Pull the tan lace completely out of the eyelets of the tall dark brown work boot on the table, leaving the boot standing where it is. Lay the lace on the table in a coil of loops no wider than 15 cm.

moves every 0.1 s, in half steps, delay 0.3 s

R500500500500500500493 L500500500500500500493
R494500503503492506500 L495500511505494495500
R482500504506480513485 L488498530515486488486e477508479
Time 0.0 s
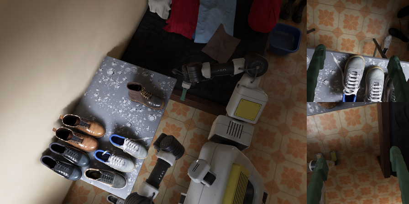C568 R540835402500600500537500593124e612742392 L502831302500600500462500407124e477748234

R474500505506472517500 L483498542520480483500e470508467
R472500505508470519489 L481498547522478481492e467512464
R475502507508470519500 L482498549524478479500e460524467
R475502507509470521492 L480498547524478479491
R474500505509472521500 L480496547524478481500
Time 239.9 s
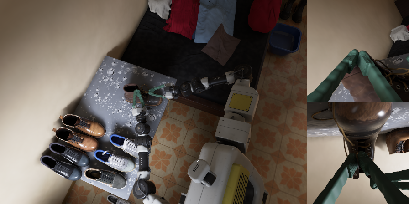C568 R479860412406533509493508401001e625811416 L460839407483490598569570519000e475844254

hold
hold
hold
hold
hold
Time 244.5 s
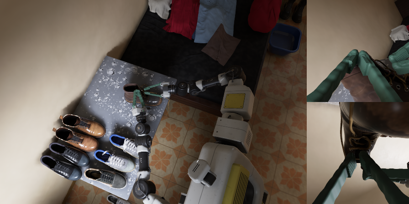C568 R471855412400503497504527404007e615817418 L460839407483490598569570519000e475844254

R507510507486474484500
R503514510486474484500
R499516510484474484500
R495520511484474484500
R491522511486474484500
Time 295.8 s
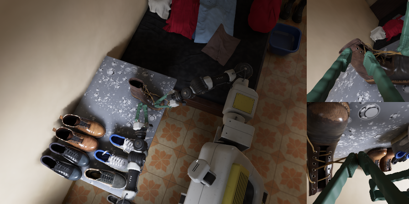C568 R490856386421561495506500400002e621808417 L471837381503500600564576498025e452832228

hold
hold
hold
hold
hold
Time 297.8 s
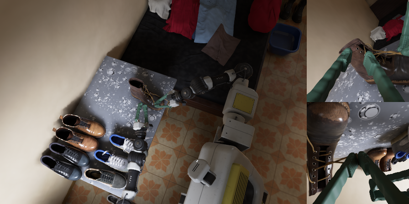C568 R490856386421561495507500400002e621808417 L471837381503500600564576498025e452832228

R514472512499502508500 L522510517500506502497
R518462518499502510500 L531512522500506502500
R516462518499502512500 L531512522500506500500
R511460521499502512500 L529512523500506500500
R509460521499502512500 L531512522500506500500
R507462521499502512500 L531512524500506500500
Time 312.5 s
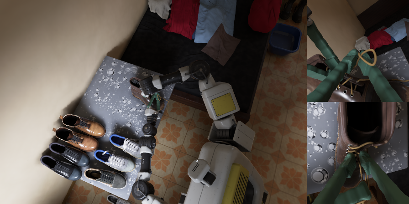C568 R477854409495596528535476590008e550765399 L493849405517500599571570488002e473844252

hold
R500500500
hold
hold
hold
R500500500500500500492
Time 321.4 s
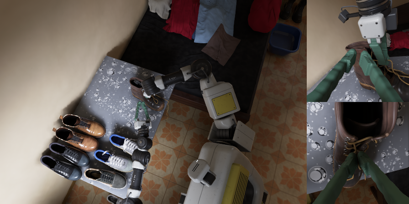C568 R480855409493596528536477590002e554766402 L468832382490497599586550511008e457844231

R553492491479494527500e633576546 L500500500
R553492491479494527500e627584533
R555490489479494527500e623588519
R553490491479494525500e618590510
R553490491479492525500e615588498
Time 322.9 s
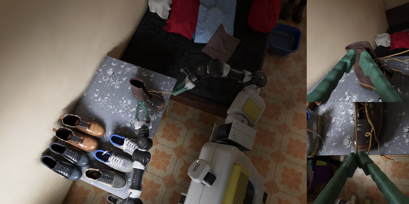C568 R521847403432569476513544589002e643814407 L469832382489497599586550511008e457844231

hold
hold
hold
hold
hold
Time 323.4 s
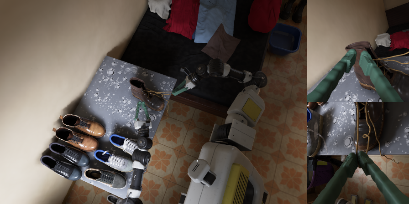C568 R520847403432569475513544589002e643815407 L468832382489497599586550511008e457844231

hold
hold
hold
hold
hold
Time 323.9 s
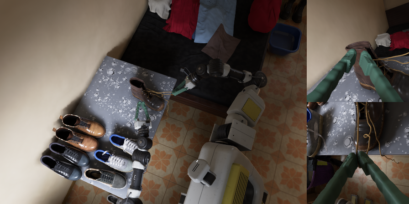C568 R520847403432569475513544589002e643815407 L468832382489497599586550511008e457844231

hold
hold
hold
R502500502
R509502511e509494495
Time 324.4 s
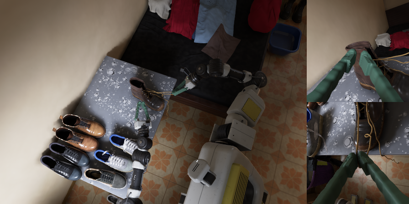C568 R520847403432569475513544589002e643815407 L468832382489497599586550511008e457844231

R519502520e517490492
R525500525
R525500527
R523502527500500498500
R523500527
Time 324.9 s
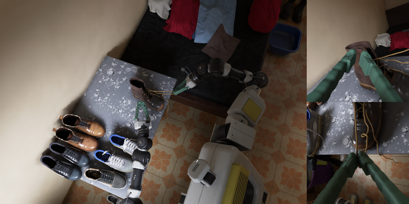C568 R522848405432569475513545589002e644814406 L468832382489497599586550511008e458844231

R523500527
R525500525
R523500525
R521500524
R512500515
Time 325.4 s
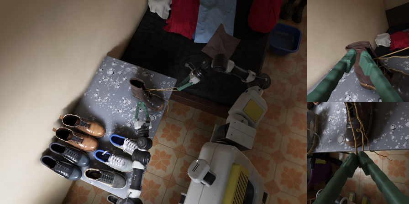C568 R529847412432569475513545588002e648814404 L468832382489497599586550511008e458844231

R505500505
hold
hold
hold
hold
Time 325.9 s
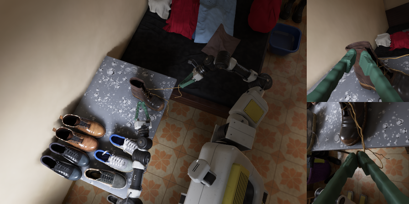C568 R533847417432569475513545589002e649813403 L468832382489497599586550511008e458844231

hold
hold
hold
hold
hold
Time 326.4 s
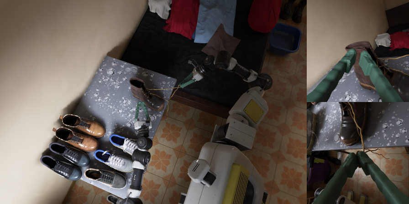C568 R533847417432569475513545589002e649813403 L468832382489497599586550511008e458844231

hold
hold
hold
hold
hold
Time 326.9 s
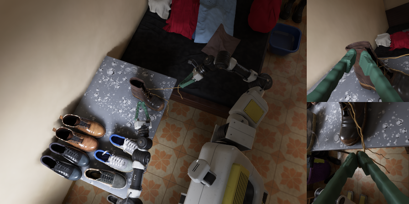C568 R533847417432569475513545589002e649813403 L468832382489497599586550511008e458844231

hold
hold
hold
hold
hold
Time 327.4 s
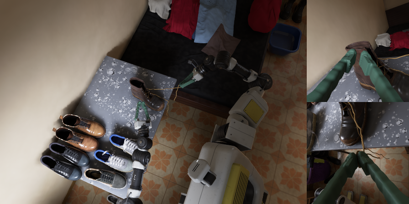C568 R533847417432569475513545589002e649813403 L468832382489497599586550511008e458844231

hold
hold
hold
hold
hold
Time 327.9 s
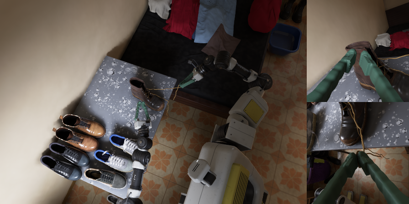C568 R533847417432569475513545589002e649813403 L468832382489497599586550511008e458844231

hold
hold
hold
hold
hold
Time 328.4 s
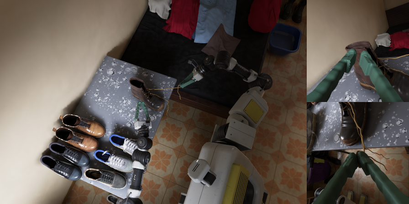C568 R533847417432569475513545589002e649813403 L468832382489497599586550511008e458844231

hold
hold
hold
hold
hold
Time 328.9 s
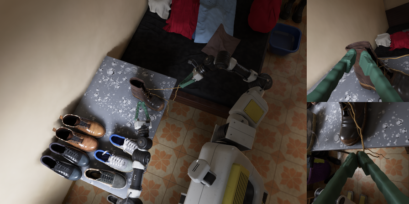C568 R533847417432569475513545589002e649813403 L468832382489497599586550511008e458844231

hold
hold
hold
hold
hold
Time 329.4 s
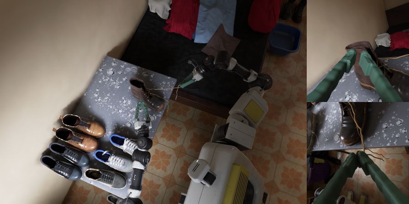C568 R533847417432569475513545589002e649813403 L468832382489497599586550511008e458844231

hold
hold
hold
hold
hold
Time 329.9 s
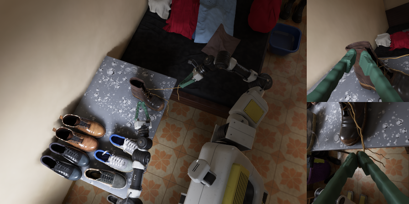C568 R533847417432569475513545589002e649813403 L468832382489497599586550511008e458844231

hold
hold
hold
hold
hold
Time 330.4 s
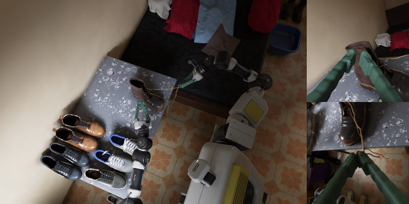C568 R533847417432569475513545589002e649813403 L468832382489497599586550511008e458844231

hold
hold
hold
hold
hold
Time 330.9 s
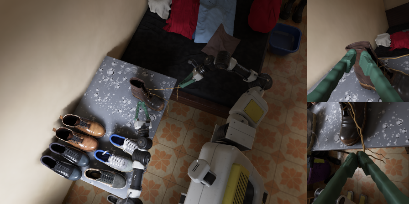C568 R533847417432569475513545589002e649813403 L468832382489497599586550511008e458844231

hold
hold
hold
hold
hold
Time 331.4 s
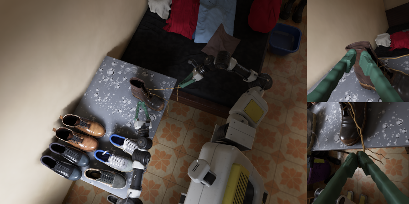C568 R533847417432569475513545589002e649813403 L468832382489497599586550511008e458844231

hold
hold
hold
hold
hold
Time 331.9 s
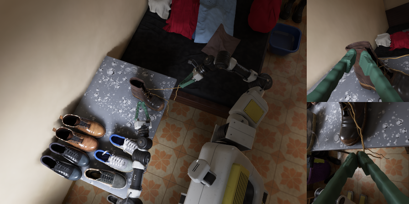C568 R533847417432569475513545589002e649813403 L468832382489497599586550511008e458844231

hold
hold
hold
hold
hold
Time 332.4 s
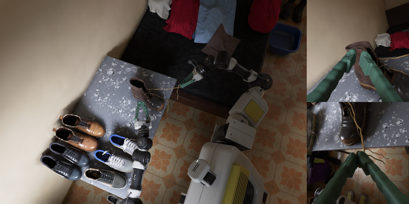C568 R533847417432569475513545589002e649813403 L468832382489497599586550511008e458844231

hold
hold
hold
hold
hold
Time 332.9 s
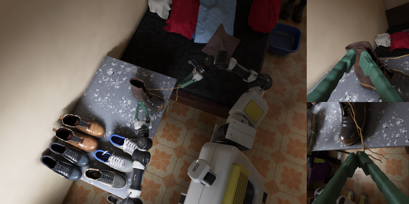C568 R533847417432569475513545589002e649813403 L468832382489497599586550511008e458844231

hold
hold
hold
hold
hold
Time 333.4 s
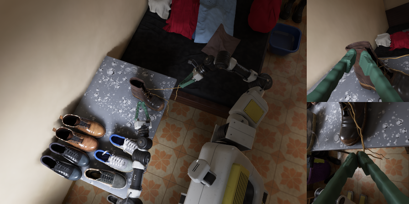C568 R533847417432569475513545589002e649813403 L468832382489497599586550511008e458844231

hold
hold
hold
hold
hold
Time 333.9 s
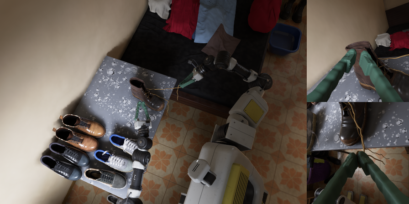C568 R533847417432569475513545589002e649813403 L468832382489497599586550511008e458844231

hold
hold
hold
hold
hold
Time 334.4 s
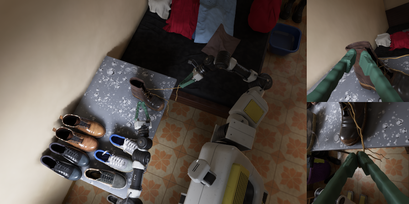C568 R533847417432569475513545589002e649813403 L468832382489497599586550511008e458844231

hold
hold
hold
hold
hold
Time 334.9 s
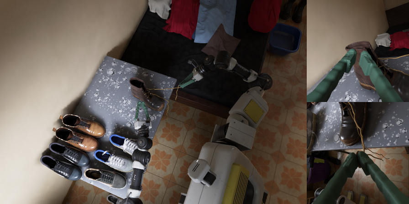C568 R533847417432569475513545589002e649813403 L468832382489497599586550511008e458844231

hold
hold
hold
hold
hold
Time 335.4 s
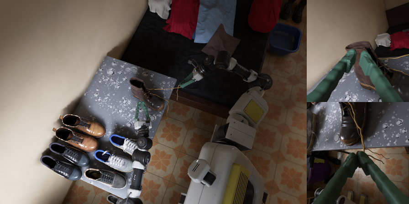C568 R533847417432569475513545589002e649813403 L468832382489497599586550511008e458844231

hold
hold
hold
hold
hold
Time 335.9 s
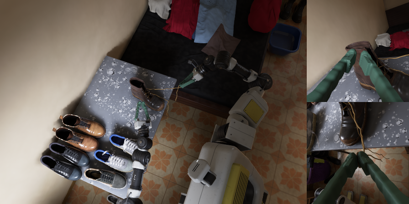C568 R533847417432569475513545589002e649813403 L468832382489497599586550511008e458844231

hold
hold
hold
hold
hold
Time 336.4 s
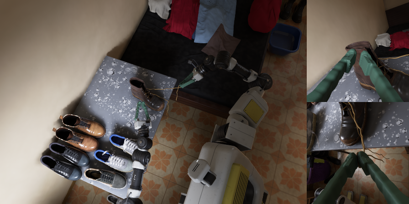C568 R533847417432569475513545589002e649813403 L468832382489497599586550511008e458844231

hold
hold
R484504516504490502500
R466508534508480503500
R451514546512474503500
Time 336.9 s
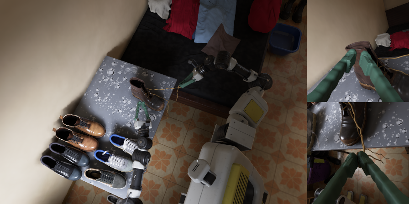C568 R533847417432569475513545589002e649813403 L468832382489497599586550511008e458844231

R448514551514470502500
R448512553516468502500
R446514553516470502500
R446516551516470502500
R445518545516470502500
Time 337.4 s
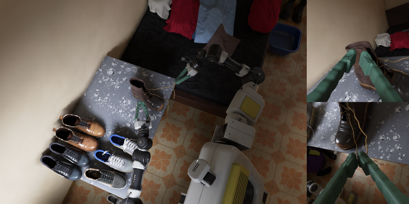C568 R524850426436570468495538592002e635808411 L468832382489497599586550511008e458844231

R450516532514474502500
R459516523510478503500
R462514521510480503500
R450520518512478503500e415462500
R435530516514474502500e390460493
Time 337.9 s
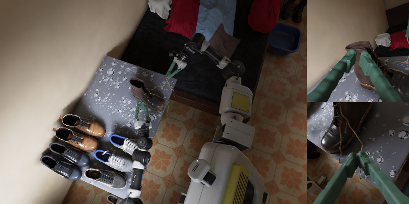C568 R510854438444573460468525591002e606805420 L468832383489497599586550511008e458844231

R429534515514472502500e371462485
R429540509514472502500e360476477
R430540504514472502500e361490465
R430540503514474502500e374506457
R432540504514474502500
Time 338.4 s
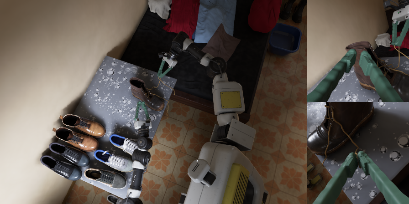C568 R495861442452575455446515583002e578795419 L468832383489497599586550511008e458844231

R430540504515472504500
R433538496512474503500
R444532485508484503500
R457524477504494502500
R468516472
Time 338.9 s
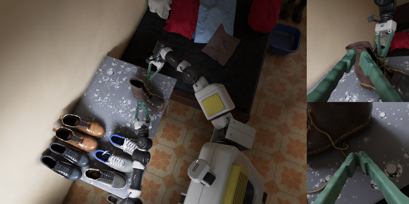C568 R477870443462580454425504567002e544798408 L468832382489497599586550511008e457844231

R472512465500500500500
R478508466
R482504472
R487502477
R492500481
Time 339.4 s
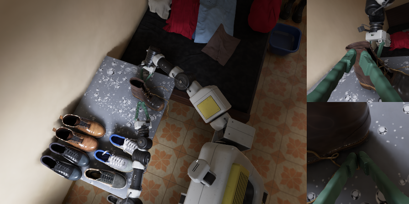C568 R465876436466582454420500560002e536802403 L468832382489497599586550511008e457844231

R492500481
R491500479
R489500477e498500496
R489502477e498500498
R489502477
